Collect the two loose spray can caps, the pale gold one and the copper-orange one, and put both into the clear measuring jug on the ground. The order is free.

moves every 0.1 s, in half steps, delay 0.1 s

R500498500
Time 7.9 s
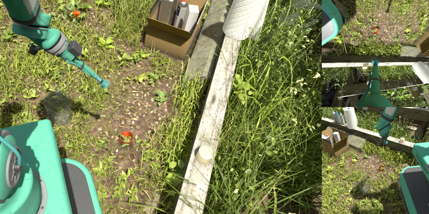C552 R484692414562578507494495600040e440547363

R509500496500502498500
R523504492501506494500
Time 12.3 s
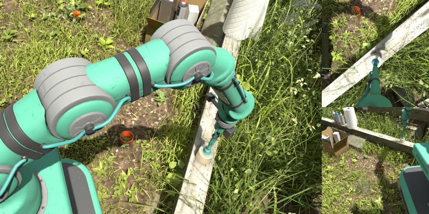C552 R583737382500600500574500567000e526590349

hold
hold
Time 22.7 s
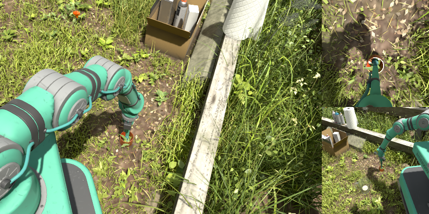C552 R508812430500600499599500487000e486652386

hold
R500502498
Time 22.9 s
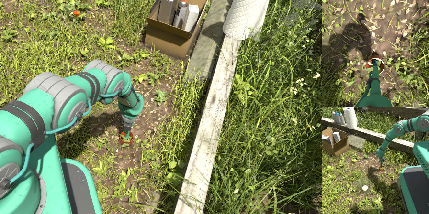C552 R508813430500600500599500487000e485655385

hold
hold
R500488498
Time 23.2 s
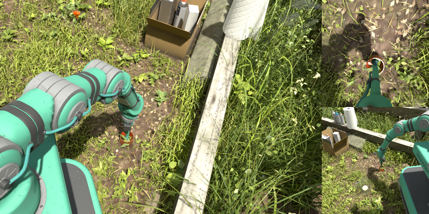C552 R508813430500600500599500487000e485655385

R498470498500500502500
R496444503505500505500
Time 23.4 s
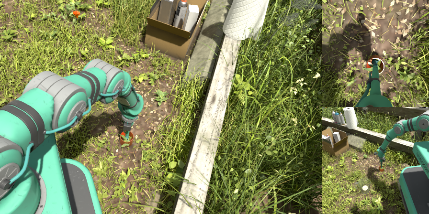C552 R508811430500600500599500487000e486650386

R491428504506500509500
R483426505508500513500
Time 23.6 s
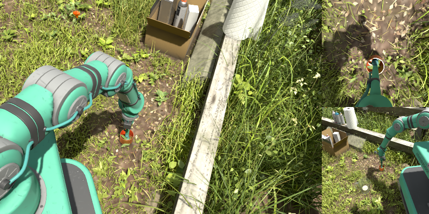C552 R508806430499600502599501487000e487646387

R477434506509500517500
R473438507512500518500e523436502
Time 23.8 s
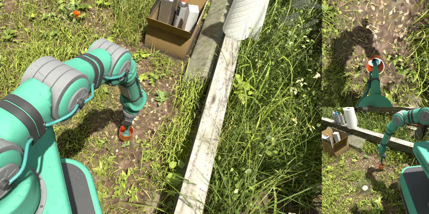C552 R505796431494600507599507487000e490632388

R463440511512500520500e521438502
R454440515514500522500
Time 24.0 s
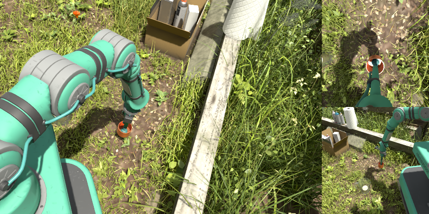C552 R503791431489599510598512487000e492629388

R447438520515500526500
R433440521514498530500
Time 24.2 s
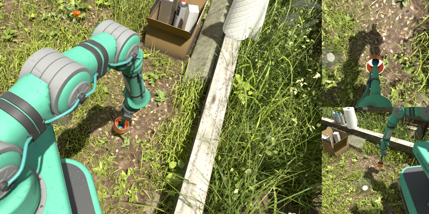C552 R498785433481597515597521488000e493622388

R421442525514498532500
R414448528513498534500
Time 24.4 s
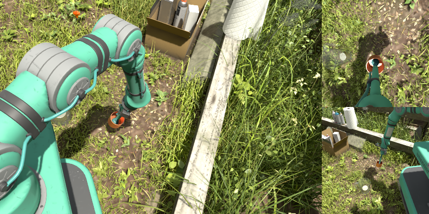C552 R491778435471594520594531490000e493618387

R410454529509498537500
R408462529505496536500
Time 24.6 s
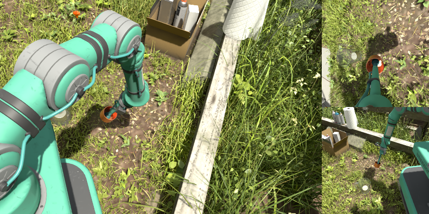C552 R478771439457587525588546492000e492616387

R406468530502496532500
R406472530498496523500
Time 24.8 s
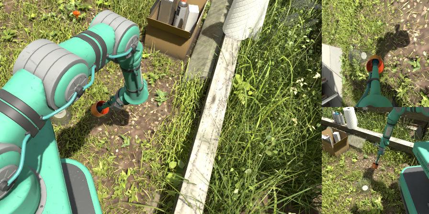C552 R471768442448582525584555494000e491617388

R404478528492496512500
R402484531487496494500
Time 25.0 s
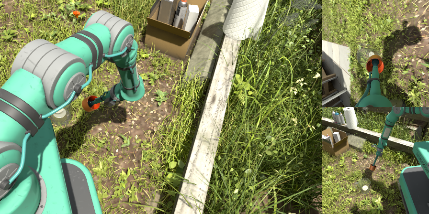C552 R460765445441577524578562495000e487619390

R404490530482496481500
R411498527483496473500
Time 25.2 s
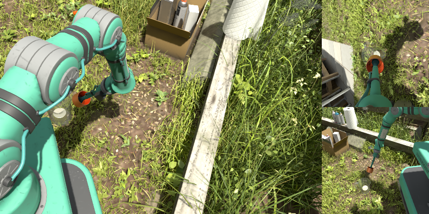C552 R446763449443580517581559492000e473614396

R425506522485498472500
R446510516489500474500
